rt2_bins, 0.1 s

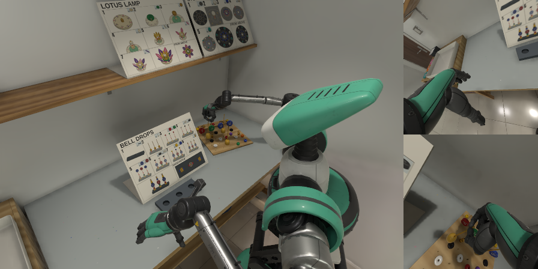R 523 -505 156, 7 -4 -100, 87 -49 8, 0, tips 18 37 106, 19 52 108, 6 43 69, -10 41 61, -21 40 55. L 415 299 231, -1 0 -100, -100 0 1, 96, tips 15 12 123, 21 -106 124, 4 -106 125, -13 -107 122, -28 -104 102. Base. Camera 180 654 883, 26 -78 -56, -95 -31 0

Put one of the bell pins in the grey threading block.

0 118 144 133 128 130 129 254 128 128 128 128 128 128 128 128 128 128 128 128 128 128 127 128 128 128 128 128 128 0 128 128 128 128 128 128 128 128 128 128 128 128 128 128 128 128 128 128
